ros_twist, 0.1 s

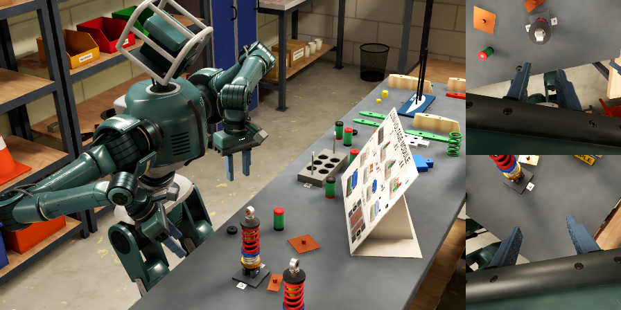R 329 -346 206, 38 38 -84, 71 -71 0, 66. L 384 -154 324, 0 0 -100, -45 -89 0, 36. Base. Camera 1084 -1223 1067, -49 73 -48, 84 54 -3

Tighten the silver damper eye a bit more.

right_twist: {linear: {x: 0.000, y: 0.000, z: 0.000}, angular: {x: 0.00, y: 0.00, z: 0.00}}
right_gripper: {position: 0.066}
left_twist: {linear: {x: 0.088, y: -0.001, z: -0.156}, angular: {x: 0.01, y: 0.00, z: 0.69}}
left_gripper: {position: 0.036}
cmd_vel: {linear: {x: 0.000, y: 0.000}, angular: {z: 0.00}}
